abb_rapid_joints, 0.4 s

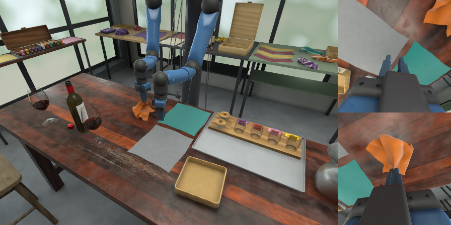R joints -29 19 88 0 -107 33, 488 10 87, 0 0 -100, -6 -100 0, 2. L joints 2 24 82 0 -106 -64, 579 229 101, 0 0 -100, -88 -47 0, 24. Torso joints 721. Base. Camera 1207 756 724, -64 -49 -59, -60 80 -1
T_ROB_R: MoveAbsJ [-29.0,18.7,88.2,0.0,-106.8,32.6], vmax, fine, tool0;
T_ROB_R: g_MoveTo 2.2;
T_ROB_L: MoveAbsJ [1.6,24.2,82.3,0.2,-106.3,-63.7], vmax, fine, tool0;
T_ROB_L: g_MoveTo 23.6;
Set_torso [721.1];
Set_base [0.0,0.0,0.0];

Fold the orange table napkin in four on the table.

T_ROB_R: MoveAbsJ [-26.4,18.8,89.3,0.0,-108.0,15.8], vmax, fine, tool0;
T_ROB_R: g_MoveTo 3.3;
